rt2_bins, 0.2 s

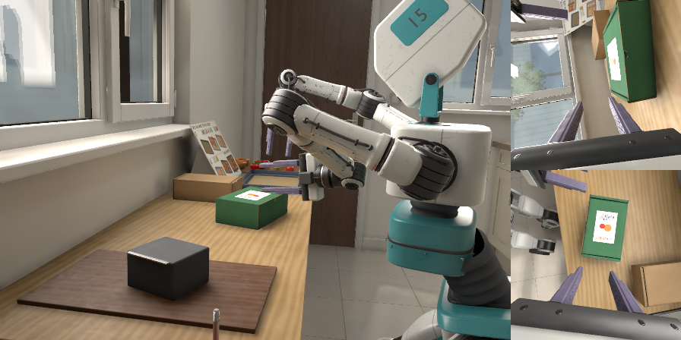R 569 -210 981, 0 21 -98, 100 2 0, 60. L 495 41 938, 99 -3 -14, -14 1 -99, 60. Base. Camera -40 1168 1163, 45 -88 -16, -89 -46 3

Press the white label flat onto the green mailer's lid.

1 128 128 128 128 128 128 135 128 128 128 128 128 128 135 128 128 128
